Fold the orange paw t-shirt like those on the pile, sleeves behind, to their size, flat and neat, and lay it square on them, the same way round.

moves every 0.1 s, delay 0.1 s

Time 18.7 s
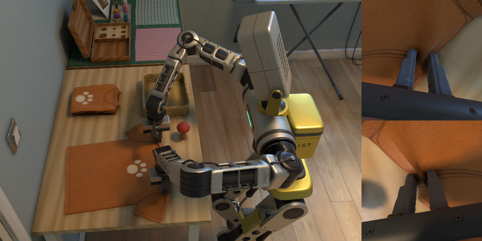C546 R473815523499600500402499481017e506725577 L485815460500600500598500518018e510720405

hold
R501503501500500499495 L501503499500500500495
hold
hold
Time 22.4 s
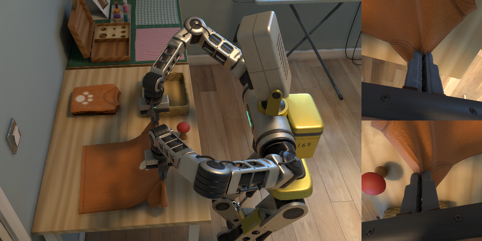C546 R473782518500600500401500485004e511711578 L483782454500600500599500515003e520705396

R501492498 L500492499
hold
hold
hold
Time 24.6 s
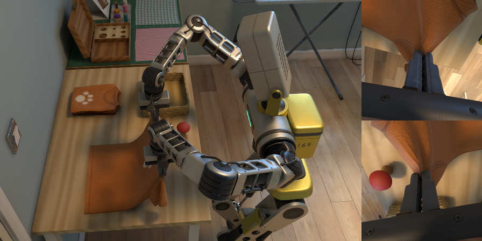C546 R474773515500600500401500486004e511707576 L484773451500600500599500514003e523702393

R502480493 L501480492499501500500
R502479493500501500500 L501479492
R503478493e504488493 L501478493500501500500e509491496
R503477493500501500500 L501477493500501500500e510491497
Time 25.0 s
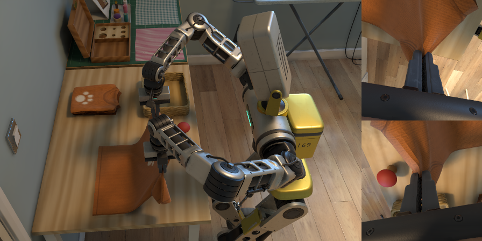C546 R475764512500600500401500487004e512704574 L484764447500600500599500513003e527699390

R504476493 L501476492500501500500e509493497
R504476493500501500500 L501476492500501500500e508494497
R504475493 L501475493500501500500e507494497
R504474494500501500500 L501474494500502500500e507493499
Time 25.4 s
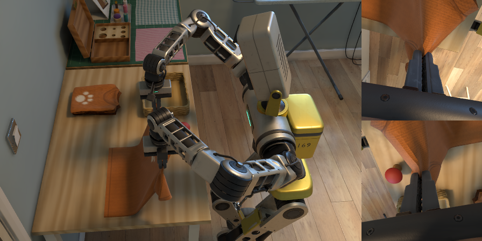C546 R476754509500600500401500488004e514699571 L484754444500600500599500512003e531696389

R505474495 L501474494
R505474495500501500500 L502474495499501500500
R506472495500502500500 L502472495499502500500
R507470496 L503470496
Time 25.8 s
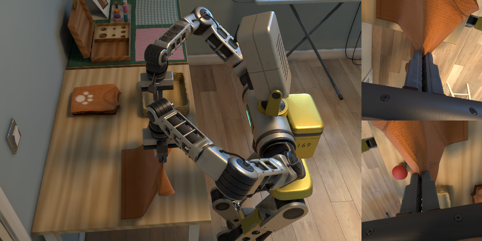C546 R478742506500600500401500490004e515694568 L485742442500600500600500510003e534693389

R508468497500502500500 L505469496500502500500
R510468497 L506468497
R511469497501502500500e510486493 L507469497500502500500e508489505
R512472498e510486494 L509471498e509489505
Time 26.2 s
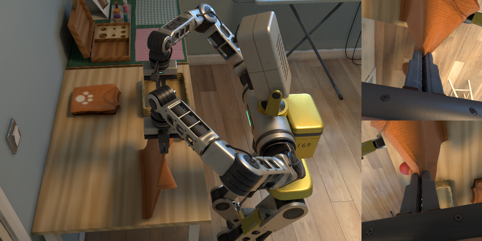C546 R482728505500600499400500492004e518690565 L487728440500600500600500507003e537690390

R514476499500501500500e509489497 L510476498500501500500e508492503
R515481499500502500500e509492499 L511481499500502500500
R517486500e509493502 L514486499
R520490500500501499500e509494505 L517490499500501499500
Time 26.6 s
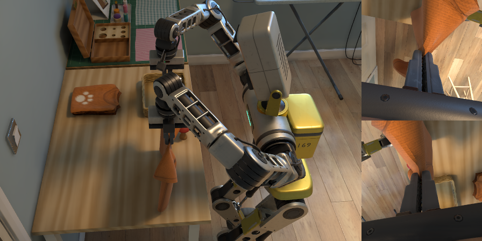C546 R488717504500600500400500495004e523685564 L491718439499600500600501504003e540686391

R525493501e511495508 L522493500
R528495501500501500500 L526495501500501500500
R530496501500501500500 L529496502
R530497502 L529497502500501500500
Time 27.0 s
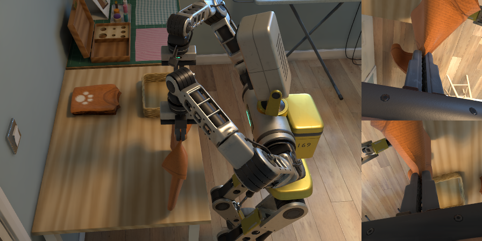C546 R499714504500600500400500496004e527682567 L501714439500600500600500503003e545685388

R527498502500501499500 L527498501
R525499502 L524499501500501499500
R524501502 L522501501e512498495
R523501502500501500500 L521501502
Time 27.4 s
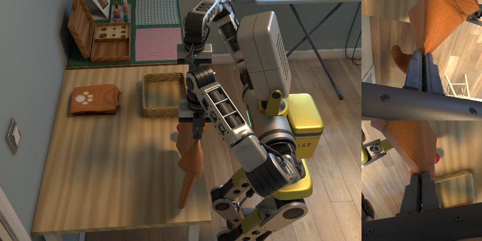C546 R511713505500600500400500497004e532681571 L513713440500600500600500502003e551685384

R522501501e512496505 L521501502500501500500
R520501501 L519502501
R518502501 L517502501
R516502502 L515502501
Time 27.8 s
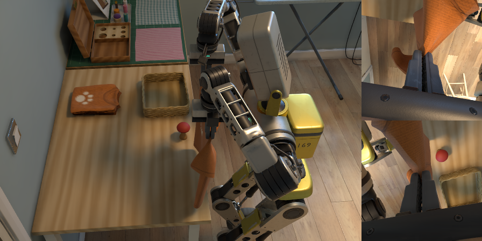C546 R521714506500600500400500498004e536680573 L522714441499600500600501501003e556684382

R515502502 L514502502
R513502501500501500500 L512502501500501500500
R508502500 L507501500
R502501500
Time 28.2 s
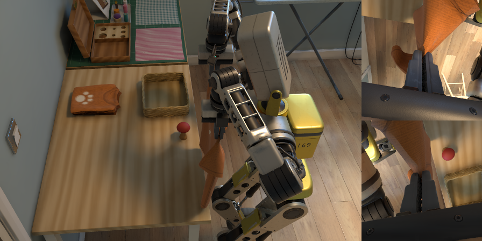C546 R527715507500600500400500499004e539680575 L528715441499600500600501501003e558685381

L500500500
hold
hold
hold
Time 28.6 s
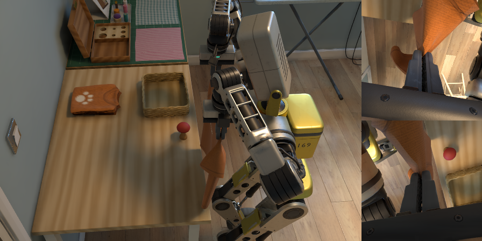C546 R528715507500600500400500499004e539680575 L529715441500600500600500501003e558685380

hold
hold
hold
hold
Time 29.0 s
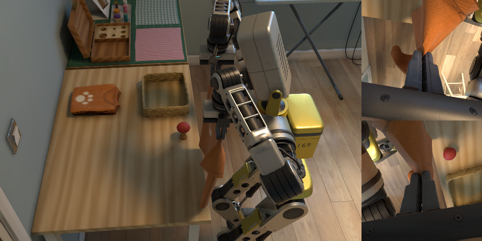C546 R528715507500600500400500499004e539680575 L529715441500600500600500501003e558685380

hold
hold
hold
hold
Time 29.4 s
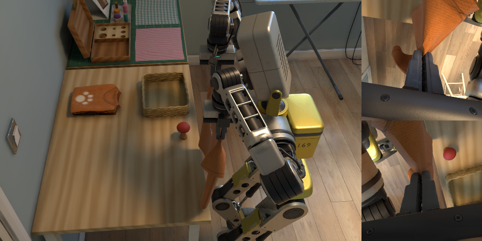C546 R528715507500600500400500499004e539680575 L529715441500600500600500501003e558685380

hold
hold
hold
hold
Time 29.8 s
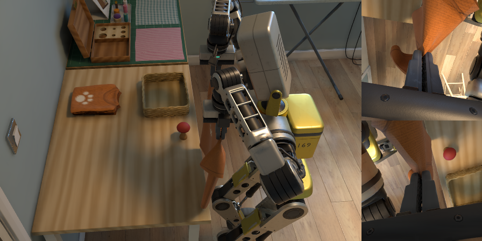C546 R528715507500600500400500499004e539680575 L529715441500600500600500501003e558685380

hold
hold
hold
hold
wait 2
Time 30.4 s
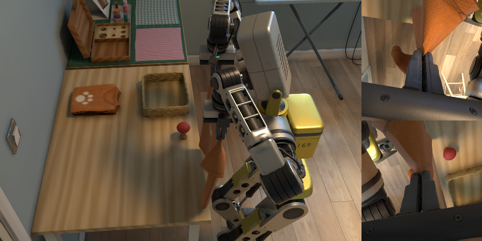C546 R528715507500600500400500499004e539680575 L529715441500600500600500501003e558685380

hold
R502500500500500499500 L504500500500500499500
R505500500500499498500 L508500501500499498500
R506500501501498497500 L511500501500498497500
R506500501501498496500 L512500501500498496500
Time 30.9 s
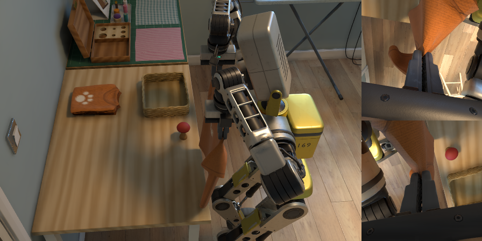C546 R529715507502600500400502498004e539680575 L531715442502600500600498502003e559685380

R506500501500498496500 L511501501500499496500
R506501501500498496500 L511501501500499496500
R506502501500498496500 L511502501500498496500
R506502500500498496500 L510502501500498496500e496503498
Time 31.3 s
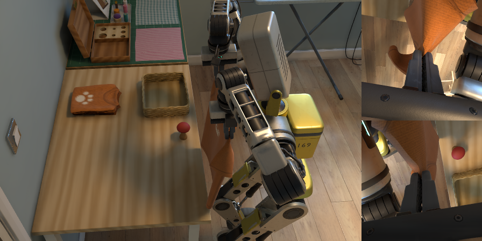C546 R532715507508600500400508495004e538680575 L536715442508600500600492504003e559685380

R504502500501498496500 L507502500500498495500
R503504500501498496500e499500499 L505505500500498495500
R501511500500499497500e499502502 L503511500
R501518500e497504504 L501518500500499499500
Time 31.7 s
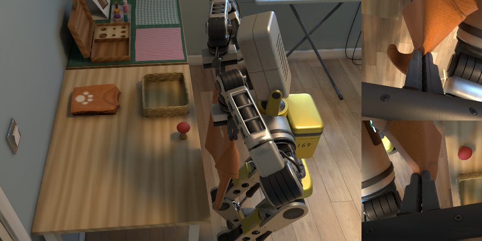C546 R534717507513599502401514492004e537680575 L539717442514599501599486507003e558686379

R500525501e495506505 L500525500
R499529500e495506505 L499529500
R498525500 L498525500500501501500
R496518500500501501500 L496518499
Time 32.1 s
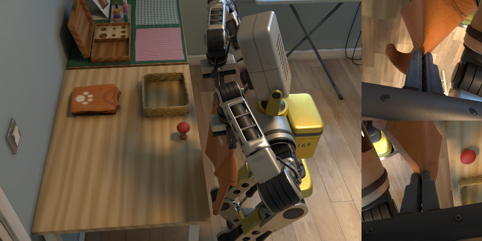C546 R533728507514599502401514492004e535683577 L539729442514599501599486508003e557689377

R491513500500501502500 L490513499500501501500
R485511499500501502500 L483511499500501502500
R479510499500501502500 L477510498500501502500
R476509498500501502500 L473509498500501502500
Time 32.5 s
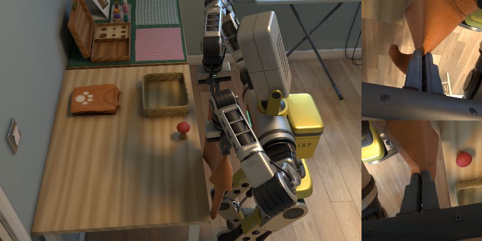C546 R529734507511599501401512494004e533685578 L533735442512599500599488507003e554691376

R475508498500501502500e493503497 L471508498500501503500e490502503
R474509498500501503500e494502496 L471509498500501503500e491501504
R476510498 L474510498500501502500
R478511499500501502500 L475511498500501502500
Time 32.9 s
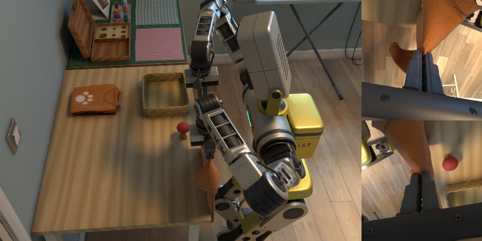C546 R517738506508600501400508495004e529686576 L521739441509600500599491505003e550692377

R479512499500501502500 L477512499500501502500
R480513499500501502500 L478513499500501502500
R481515500500501502500 L479514499500501502500
R481515500500501502500 L479515500500501502500
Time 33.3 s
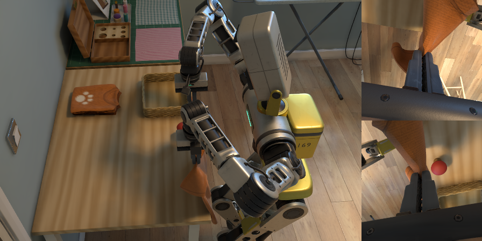C546 R508744505506600501400506496004e525689574 L511744440506600500600494504003e544695378

R482515500500501502500e494504498 L480516500500501502500
R482515500500501502500e495503498 L480515500500501502500
R482515500500501502500 L480515500500501502500
R482516500500501502500 L480516501500501503500e491503505
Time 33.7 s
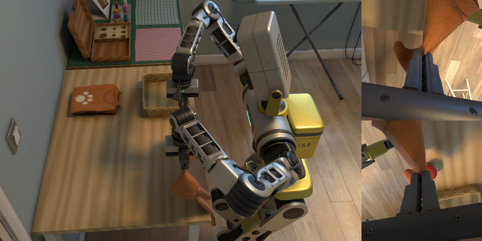C546 R500751505503600501400503498004e522691573 L501751440503600500600497503003e540697379

R482516501500501502500 L481516500e492502505
R483515501 L481515500500501502500
R483516500 L481515500
R483516500500501501500 L482516500500501500500
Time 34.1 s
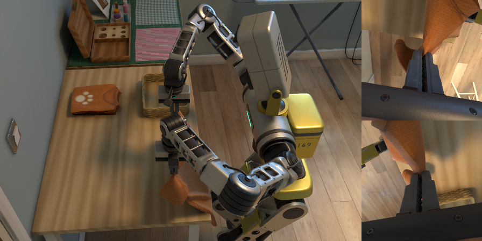C546 R492758505501600501400501499004e518694572 L493758440500600500600500501003e535699381

R484516500 L483516500500501500500
R484515501 L483516500
R484515500 L484515500
R485515500 L484515500
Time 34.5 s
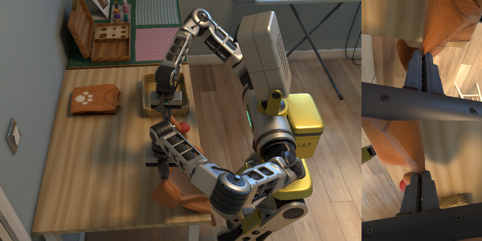C546 R485765505500600501400500499004e514698570 L485765440501600500600499501003e530703384

R486514501 L485514501
R486514501 L486514501500501500500
R488514500500501500500 L487513500
R488512500 L487513500
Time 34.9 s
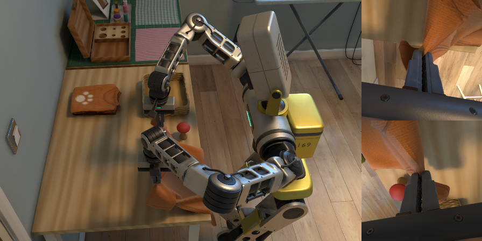C546 R479771505500600501400500500004e510702569 L479772441501600500600499500003e526706386

R489511501 L488512500
R490511501e496504496 L489511500500501501500
R490511500e497503496 L491510500
R492509500 L492509500
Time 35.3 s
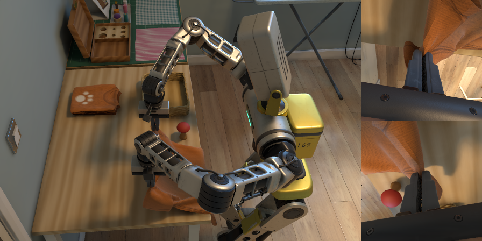C546 R474777506500600501400500500004e508704567 L474777441500600500600500499003e522709388

R495505501 L495505500
hold
hold
hold
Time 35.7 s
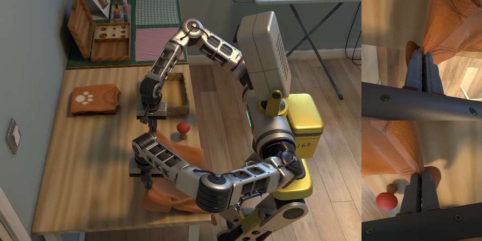C546 R472779506500600501400500500004e507706566 L472779441500600500600500499003e521711389

hold
hold
L500500500
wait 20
R497503500 L496502500
R493505500 L493505500e496500506
R491507500 L491508501
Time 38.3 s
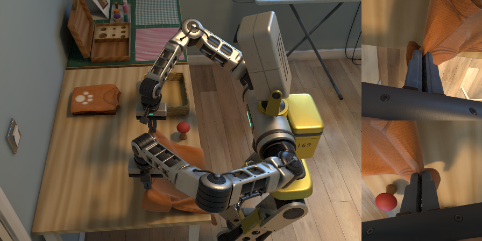C546 R471779506500600501400500500004e507706566 L471779441500600500600500499003e521711390

R490508501499501500500 L489508501
R488510501 L488509500
R487510500 L487510500
R486511500 L486511500
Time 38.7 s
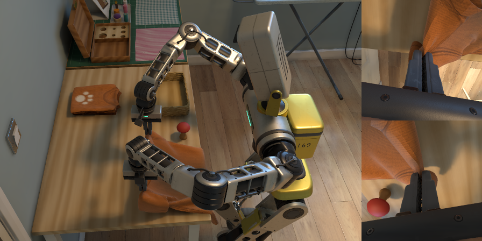C546 R466783506501600500400501501004e505709564 L466783441500600500600500499003e518712393

R486512501500500501500 L485512501
R485514501 L485513501
R484514501 L485514501
R484514501 L484514501
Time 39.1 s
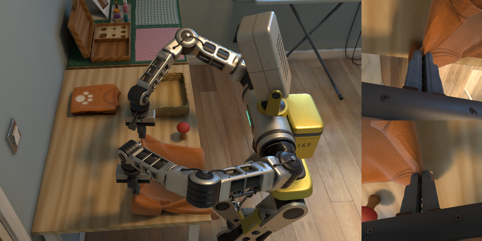C546 R460789506500600500400500501004e502713562 L459789441500600500600500499003e514717396

R484514501 L484514500
R485515501 L484515501
R485516501 L484515501
R484515501 L484515501
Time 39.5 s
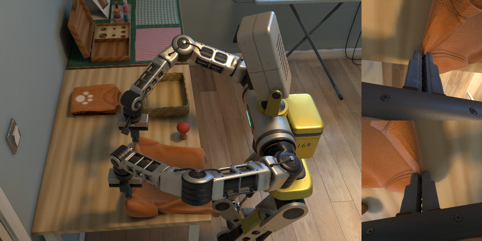C546 R453795506500600500400500501004e499718558 L452795441500600500600500499003e511722401

R484515500 L485515501
R486515500 L486515500
R487515501 L486515500
R487513501 L488514501
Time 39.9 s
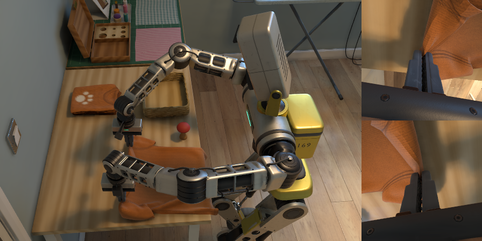C546 R446802506500600500400500501004e497724554 L446802442500600500600500499003e507728407

R489513501 L489513501
R491512500 L490512500
R491511500 L491511500
R492510500 L492510500
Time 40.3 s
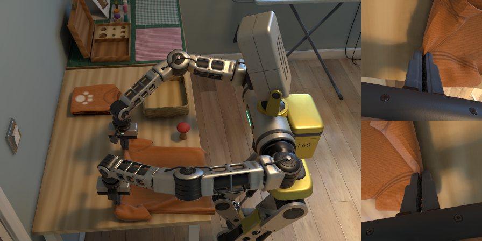C546 R442808507500600500400500501004e496730550 L441808442500600500600500499003e505734413

R494509501 L494509500
hold
R499501500
L500500500
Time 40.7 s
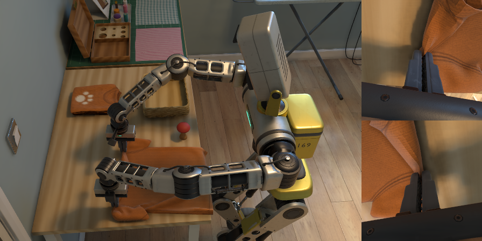C546 R440811507500600500400500501004e495733548 L439811442500600500600500499003e504738417

hold
L500500500
hold
hold
R498501500500500501500 L499501500500499501500
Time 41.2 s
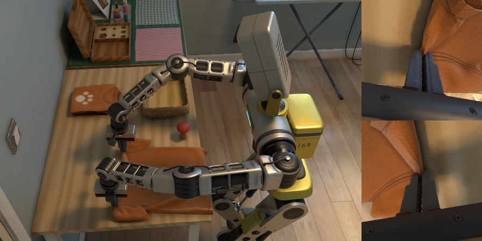C546 R440811507500600500400500501004e495733547 L439811442500600500600500499003e504738417

R496502500500500502500 L497502500500499503500
R495504500500499503500 L497503499500499504500
R494504500500498504500 L497504499500499504500
R493504500500499504500 L497504499500499504500
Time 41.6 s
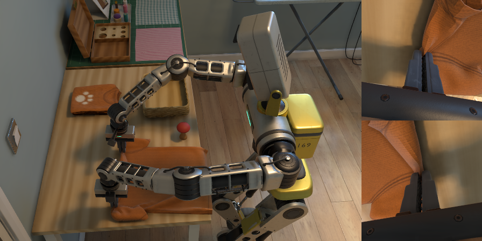C546 R438811507497600500400497500004e495734547 L438811442496600500600504501003e505738415

R493504501500499504500 L496504500500499504500
R494504500500499504500 L497503499500499503500
R495503500500499503500 L498503499500499502500
L498502500500499502500
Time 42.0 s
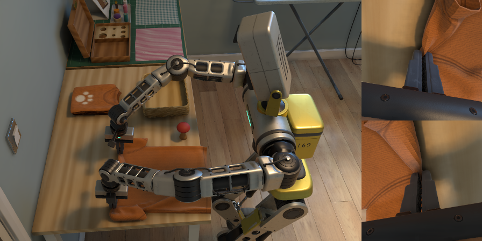C546 R435813507491600499400491498004e495734547 L437813442491600500600509502003e505738414

hold
R499501501
hold
hold
R498502500501500502510 L498501500500501501510
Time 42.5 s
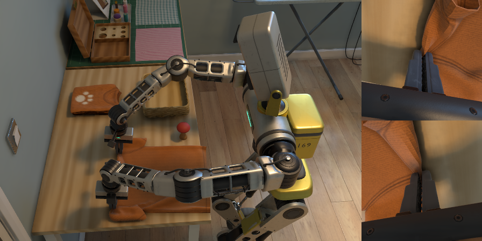C546 R435813507490600499401490498004e495735547 L436813442489599500599511504003e505738413

R495502500501499504518 L496502500499501503518
R493501500500499506500 L494502500499500505500
R492500500500500506510e500494499 L492500500500500506511
R493500500500500505500e500494498 L493500500500500505500
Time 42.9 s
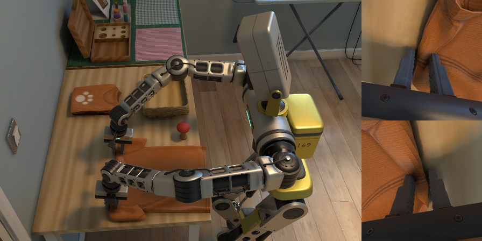C546 R433814507485599500401485497022e495734548 L435814442485599499599515503021e505737413

R494501499500500504500e500499500 L494501499500500504500
R492501500500500505500 L492501499500500505500
R490502500500500506500 L490502499500500505500
R489502500500500506500 L489502499500500505500
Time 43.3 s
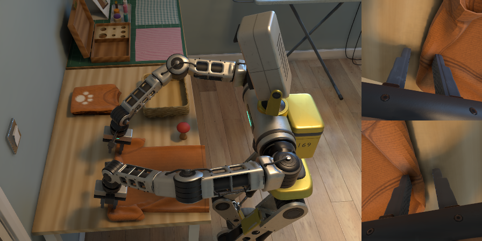C546 R430813507478597500403478497032e495733547 L432813442478598499597522503032e505737412

R489503500500500505500 L489502500500500506500
R489503500500500505500 L489503500500500506500
R489504500500500506500 L488503499500500506500
R488504500500500506500e500507501 L488504499499500505500
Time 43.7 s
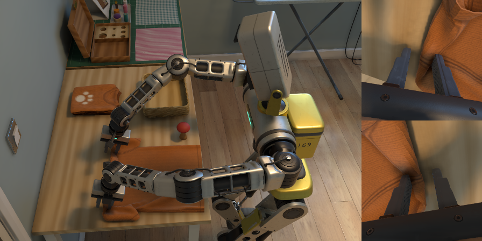C546 R426813506470595499405470497032e495733547 L427813441470595499595530503032e505737412

R489504500500500505500e499510501 L489504500499500505500
R488505500500501505500e500506498 L489505500500500506500
R489504500500500506503e499503498 L489504500500500505503
R493500500 L493500499500500503503
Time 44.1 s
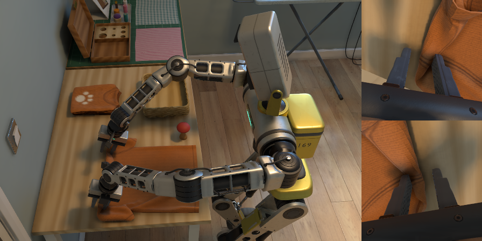C546 R421812506462593499408462498032e495735547 L423812441462593499593538503032e505738413

R496494501500500501500 L497494500
R497482500 L497482499
R499471499500500501503 L498471500500500501503
R499468500 L499467500e501479498
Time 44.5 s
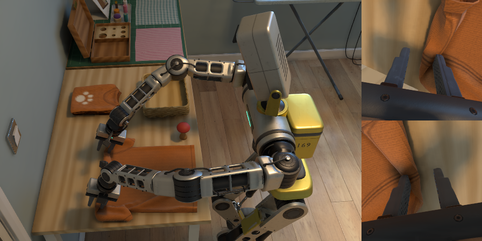C546 R419809506459591499409459497035e495733548 L421809441460592499592540503035e505736413

R499470500 L499470500
R499476500 L499477500
R499484500 L499484500
R499492500 L500492500
